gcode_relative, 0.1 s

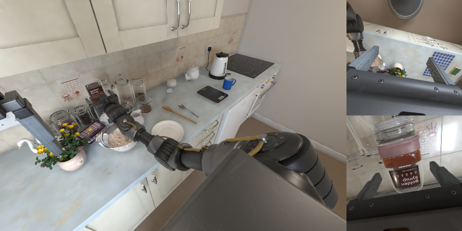R 845 -180 235, 100 3 0, -3 100 0, 110. L 312 51 493, 0 0 -100, 0 100 0, 110. Camera 111 -57 655, 55 -50 -67, -68 -74 0

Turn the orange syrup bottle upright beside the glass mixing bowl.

T1 G91 G1 X11.6 Y0.1 Z-0.2
